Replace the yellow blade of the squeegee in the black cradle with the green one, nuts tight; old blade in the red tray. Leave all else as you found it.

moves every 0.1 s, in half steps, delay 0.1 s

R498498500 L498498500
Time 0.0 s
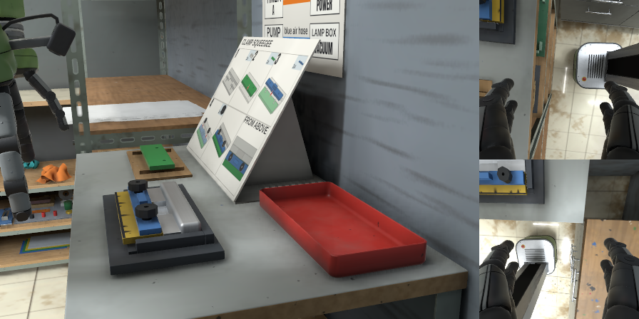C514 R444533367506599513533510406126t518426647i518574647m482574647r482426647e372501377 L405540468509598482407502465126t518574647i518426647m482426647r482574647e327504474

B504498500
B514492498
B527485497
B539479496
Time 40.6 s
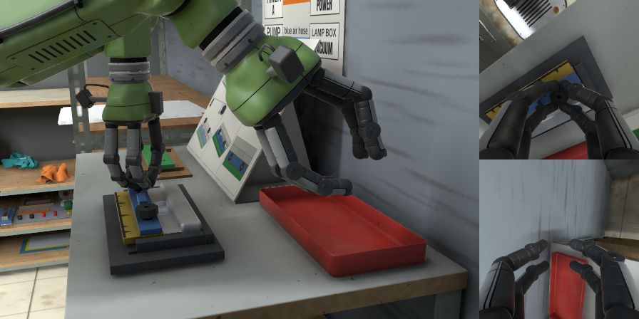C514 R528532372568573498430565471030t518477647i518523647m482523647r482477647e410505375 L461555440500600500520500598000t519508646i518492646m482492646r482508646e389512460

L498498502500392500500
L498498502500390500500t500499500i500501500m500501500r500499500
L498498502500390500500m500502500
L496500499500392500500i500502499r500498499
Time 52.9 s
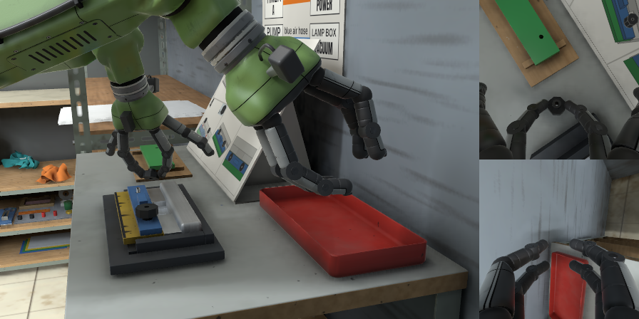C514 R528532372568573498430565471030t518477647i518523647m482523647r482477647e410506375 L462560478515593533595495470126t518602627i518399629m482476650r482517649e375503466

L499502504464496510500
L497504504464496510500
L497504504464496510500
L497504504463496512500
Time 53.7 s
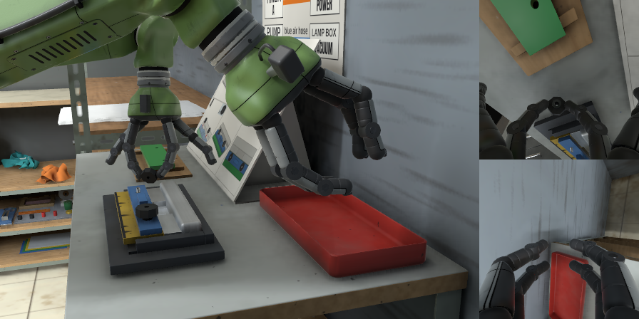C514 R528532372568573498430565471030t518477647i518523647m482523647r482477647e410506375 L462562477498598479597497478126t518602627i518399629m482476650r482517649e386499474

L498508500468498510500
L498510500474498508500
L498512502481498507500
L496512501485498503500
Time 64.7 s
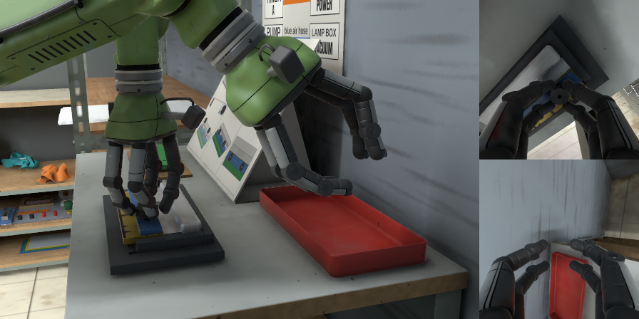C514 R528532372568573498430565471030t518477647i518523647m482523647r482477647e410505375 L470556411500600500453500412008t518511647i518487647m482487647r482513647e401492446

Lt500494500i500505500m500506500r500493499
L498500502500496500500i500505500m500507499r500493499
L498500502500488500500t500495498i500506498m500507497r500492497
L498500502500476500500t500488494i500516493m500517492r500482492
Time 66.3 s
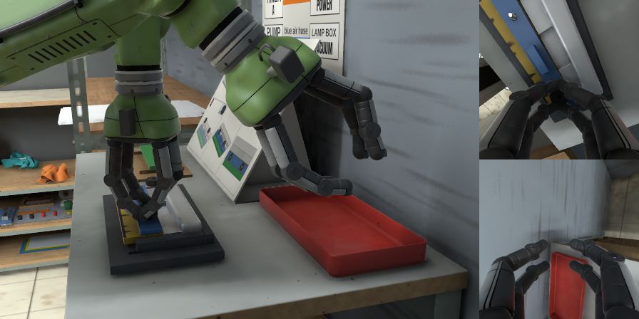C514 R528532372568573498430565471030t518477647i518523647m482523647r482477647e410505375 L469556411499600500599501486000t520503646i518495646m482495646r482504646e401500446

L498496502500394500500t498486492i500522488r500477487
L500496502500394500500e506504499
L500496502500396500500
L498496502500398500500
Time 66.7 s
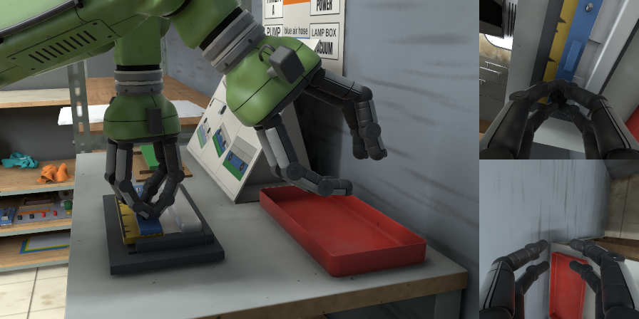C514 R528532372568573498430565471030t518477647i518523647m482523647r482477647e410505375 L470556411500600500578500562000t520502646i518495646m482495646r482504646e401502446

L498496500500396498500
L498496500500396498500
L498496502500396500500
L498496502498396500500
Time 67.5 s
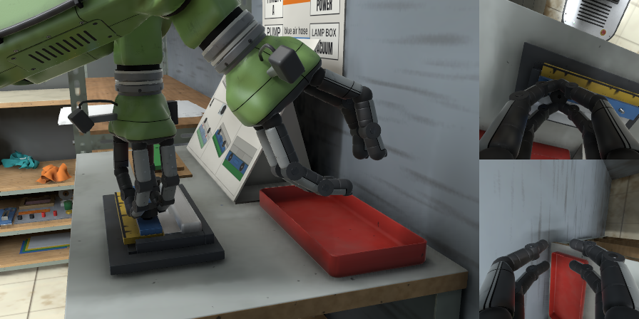C514 R528532372568573498430565471030t518477647i518523647m482523647r482477647e410505375 L470556411500600500436500577000t520503646i518495646m482495646r482504646e402507445

L498496502500396498500
L498496502498396500500
L498496502498402500500
L498496502500440500500t498485492m500523487r500477486
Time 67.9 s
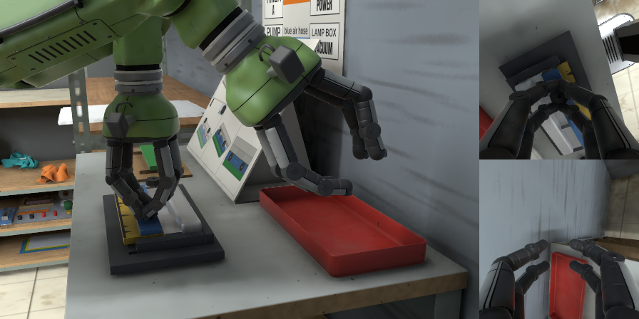C514 R528532372568573498430565471030t518477647i518523647m482523647r482477647e410505375 L470556411500600500400500508000t520503646i518495646m482495646r482504646e402509445

hold
Lt498488494i500519490m500519490r500480489
Lt498490495i500515492m500516492r500484492
hold
Lt498491495i500514493m500515492r500484492
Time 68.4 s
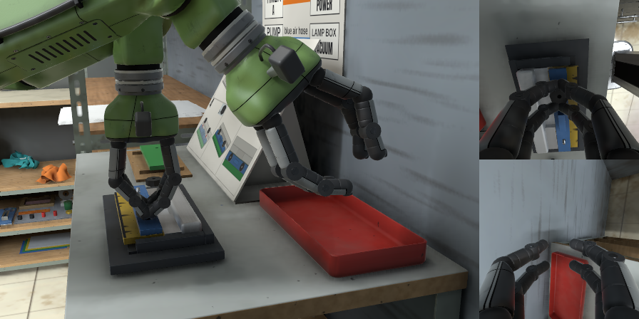C514 R528532372568573498430565471030t518477647i518523647m482523647r482477647e410505375 L470556411500600500402500482000t520503646i518495646m482495646r482505647e402509445

Lr500484492
L498496502
hold
Lt498490495i500515492m500516491r500483491
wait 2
Lt499492496i500513493m500514493r500486492
L498494502500502500500t499501498i500504497m500504497r500496496
L498494502500512500500t499510500i500493500m500493500r500507499
L498496502500528500500t499512501i500489501m500489500r500510500
L496498501500560500500t498512501i500489501m500488500r500510500
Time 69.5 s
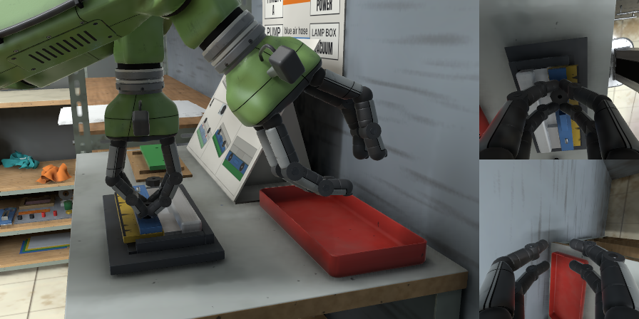C514 R528532372568573498430565471030t518477647i518523647m482523647r482477647e410505375 L470555411500600500401500489001t520509645i518492646m482492646r482509646e403509445

L496498501500592500500t498509501i500491501m500492501r500508501
L496500501500606500500t499504500i500497500m500497500r500503500
L498500502500608500500t500499500i500501500
L498500502500608500500i500502500m500501500r500499500
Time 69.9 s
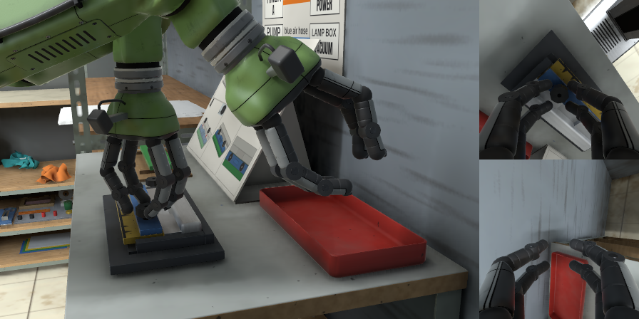C514 R528532372568573498430565471030t518477647i518523647m482523647r482477647e410505375 L469555411500600501416500555021t518519647i518482647m482483646r482518647e402508445

L498498502500608500500r500499500
L496498501500608500500t500499500
L498498500500608500500
L498498500500608500500
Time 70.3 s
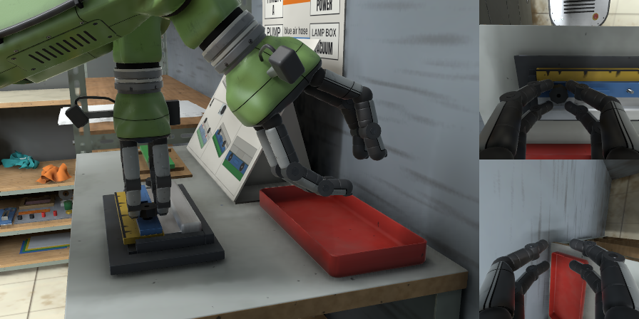C514 R528532372568573498430565471030t518477647i518523647m482523647r482477647e410505375 L470555411500600500484500599017t518517646i518484647m482484646r482517646e402507446

L496498501500608500500
L498500502500608500500
L498500502500608500500
L498498502500608500500
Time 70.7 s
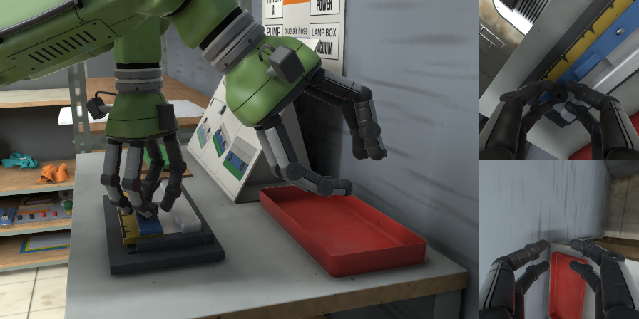C514 R528532372568573498430565471030t518477647i518523647m482523647r482477647e410505375 L470555411500600500562500578016t518516646i518484647m482484646r482517646e402504446

L498498502500606500500
L498498502500608500500
L498498502500608500500
L496498501500608500500
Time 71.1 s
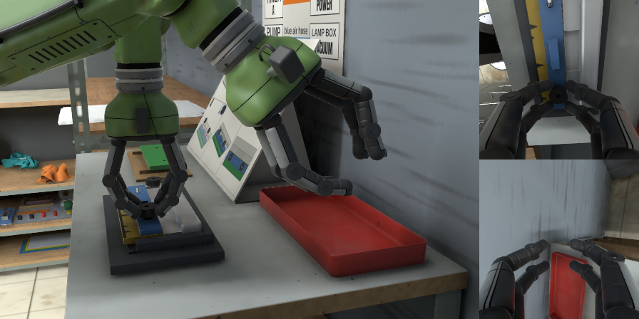C514 R528532372568573498430565471030t518477647i518523647m482523647r482477647e410505375 L470555411500600500600500508016t518516646i518484647m482484646r482517646e402502446

L496498501500608500500
L498498502500608498500
L498498502500608500500
L498498502500608500500
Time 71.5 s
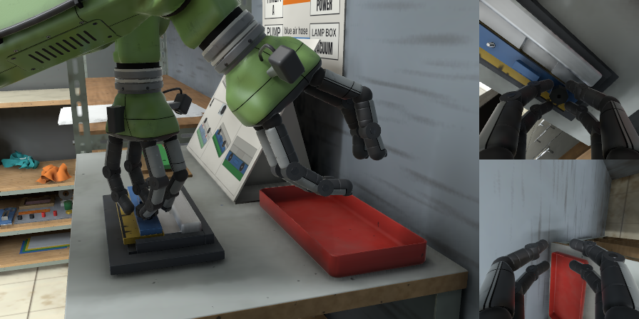C514 R528532372568573498430565471030t518477647i518523647m482523647r482477647e410505375 L470555411500600501573500432016t518516646i518484647m482484646r482517646e401499446

L498498500498608500500
L498500502500608500500
L498498502500608500500
L498498502500608500500
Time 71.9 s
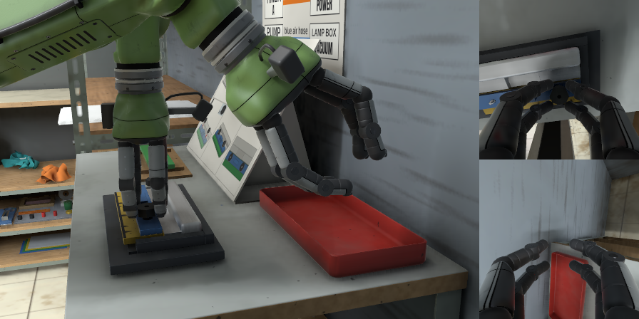C514 R528532372568573498430565471030t518477647i518523647m482523647r482477647e410505375 L470555411500600501499501400016t518516646i518484647m482484646r482517646e401496446

L498498502500600500500
L496498501500564500500
hold
hold
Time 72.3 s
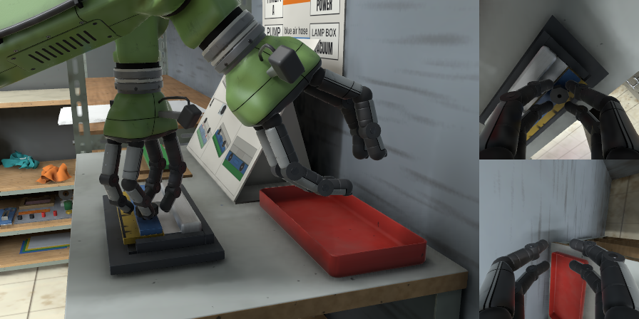C514 R528532372568573498430565471030t518477647i518523647m482523647r482477647e410505375 L469555411500600501444500417016t518516646i518484647m482484646r482517646e401494446

hold
Lt500495500i500505500m500504500r500495500
L500500502498498500500
L498500502498496500500t500495500i500505500m500505500r500495500
L498500502t500495500i500506500m500505500r500495500
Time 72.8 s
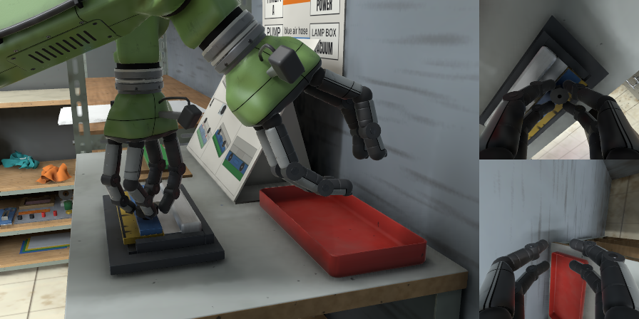C514 R528532372568573498430565471030t518477647i518523647m482523647r482477647e410505375 L470555411500600500445500417008t518512646i518488647m482487646r482513647e401494446

L498500500500496500500t500495500i500506500m500505500r500495500
L498500502500492500500t500495500i500506500m500505500r500494500
L498500502500480500500t500495500m500506500r500494500
L498500502500464500500t500498499i500503499m500502499r500497499
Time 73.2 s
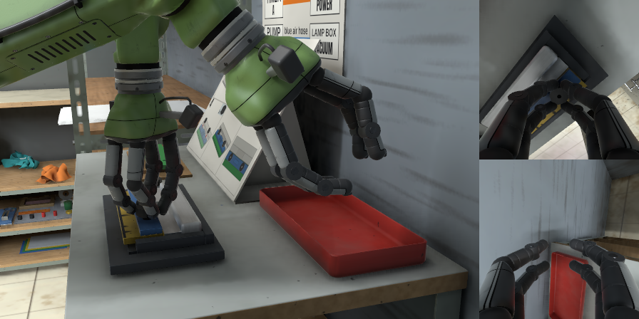C514 R528532372568573498430565471030t518477647i518523647m482523647r482477647e410505375 L470555411500600500449500414001t518508647i518492648m482490647r482510648e401494446

L498500502500434500500t500491496i500514494m500512495r500487494
L498502502500406500500t500484492i500523488m500522489r500478488
L498500502500394498500t500480490i500528484m500527485r500473485
L498498502500394498500
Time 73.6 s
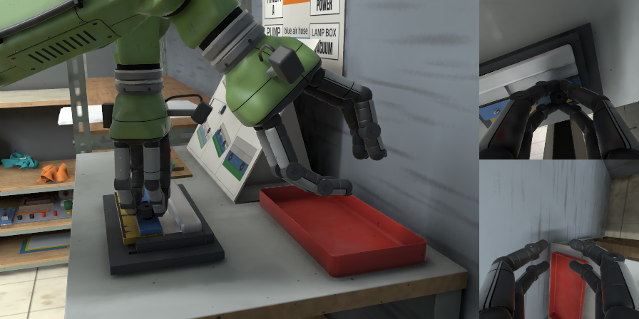C514 R528532372568573498430565471030t518477647i518523647m482523647r482477647e410505375 L469556411500600500503500400000t519506647i518494647m482493647r482507646e401496446

L498498502500392500500
L500498502500392500500t499484491m500523487r500477487
L500498502500392500500
L500498502500392500500
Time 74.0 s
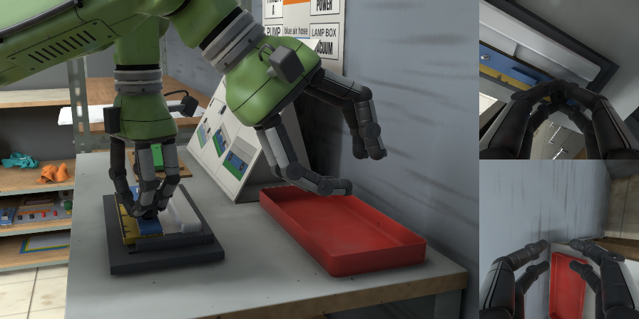C514 R528532372568573498430565471030t518477647i518523647m482523647r482477647e410505375 L469556411500600500575500434000t520503646i518496646m482495646r482505646e401500446

L500498502500392500500
L500498502500394500500
L500498502500394500500
L500498502500392498500
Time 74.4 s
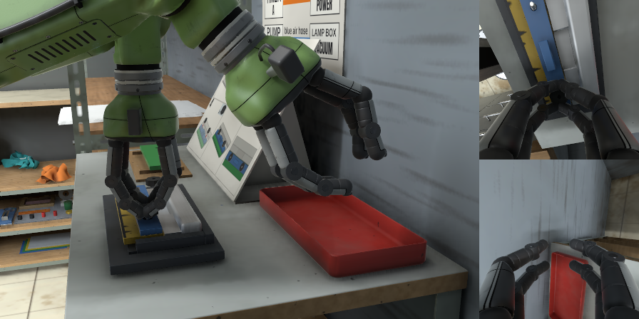C514 R528532372568573498430565471030t518477647i518523647m482523647r482477647e410505375 L469556411500600500599500510000t520503646i518496646m482495646r482505645e401502446

L500498502500392498500
L500498502500392500500
L500498502500392500500
L500498502500392500500
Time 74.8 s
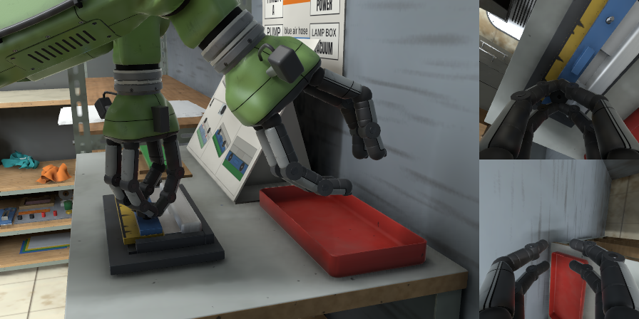C514 R528532372568573498430565471030t518477647i518523647m482523647r482477647e410505375 L469556411500600500560500580000t520503646i518496646m482495646r482504645e402505446

L500498502500392500500
L498496502500392500500
L498498502500394500500
L498498502500394500500
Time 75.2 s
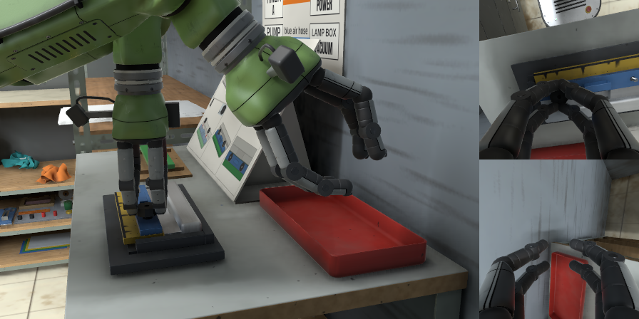C514 R528532372568573498430565471030t518477647i518523647m482523647r482477647e410505375 L469556411500600500482500598000t520504646i518496646m482495646r482505646e402507445

L498498502500392500500
L498498502500392500500
L498498502500392498500
L498498502500392498500
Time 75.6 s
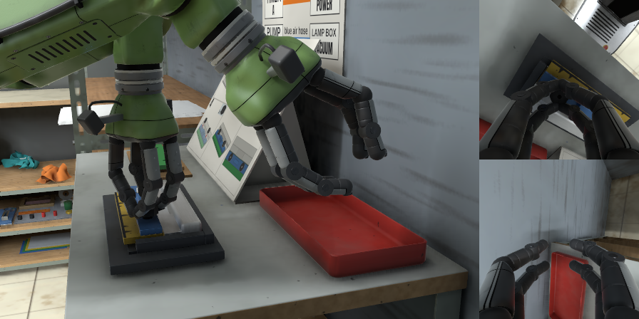C514 R528532372568573498430565471030t518477647i518523647m482523647r482477647e410505375 L470555411500600500416500554000t520504646i518496646m482495646r482505646e403509445

L498498502500392500500
L498498502498400500500
L498498502498438500500
hold
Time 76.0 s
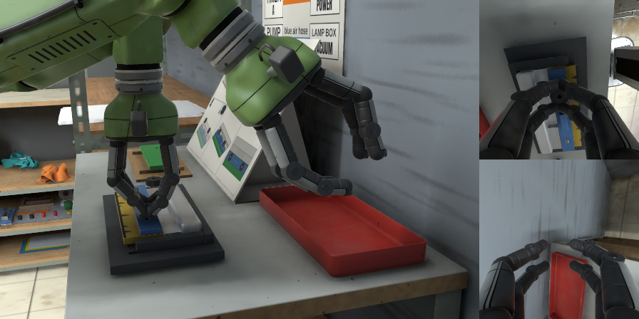C514 R528532372568573498430565471030t518477647i518523647m482523647r482477647e410505375 L470555411500600500402500482000t520504646i518496646m482495646r482505646e403510445

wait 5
L498500500
hold
hold
hold
Lt498487493i500521488m500520489r500480489
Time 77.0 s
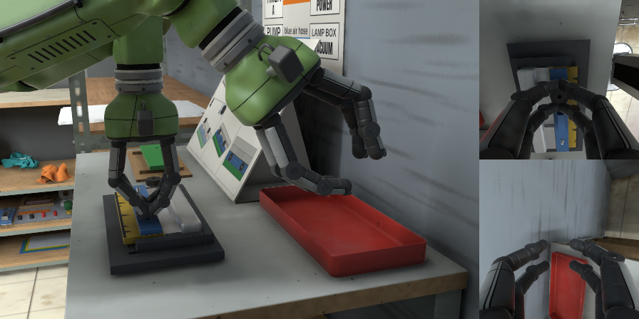C514 R528532372568573498430565471030t518477647i518523647m482523647r482477647e410505375 L470555411500600500402500479000t520504646i518496646m482495646r482505646e403510445

L498500500500502500500t499497497i500509494m500508495r500492495
L498500500500512500500t499508500i500493499m500494500r500506500
L496498499500528500500t499512501i500488501m500489501r500511501
L496498501500560500500t498513501i500487501m500488501r500511501
L498498502500592500500t499508501i500489501m500489501r500510501
